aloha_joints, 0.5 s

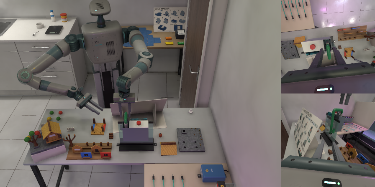R joints 69 61 -117 131 140 33 104, 520 -137 194, 65 67 -35, 72 -70 -1, 34. L joints 91 2 -79 45 -95 98 29, 766 9 346, -2 -2 -100, -24 -97 3, 42. Torso joints 810. Base. Camera 1949 -186 1491, -75 19 -63, 26 96 -2
[1.593, 0.031, -1.381, 0.789, -1.663, 1.716, 0.511, 0.33, 1.201, 1.064, -2.040, 2.290, 2.442, 0.583, 1.815, 0.27, 0.810, 0.000, 0.000, 0.000]

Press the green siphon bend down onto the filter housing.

[1.586, 0.011, -1.402, 0.767, -1.681, 1.708, 0.481, 0.33, 1.201, 1.064, -2.040, 2.290, 2.442, 0.583, 1.816, 0.27, 0.810, 0.000, 0.000, -0.001]
